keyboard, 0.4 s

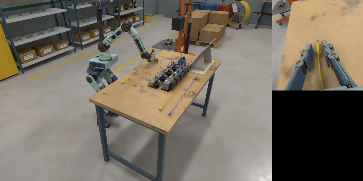R 212 923 2155, 49 51 71, 82 1 -57, 26. Base. Camera 944, -1 53 85, 100 2 0

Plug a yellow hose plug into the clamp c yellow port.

> w1 x25
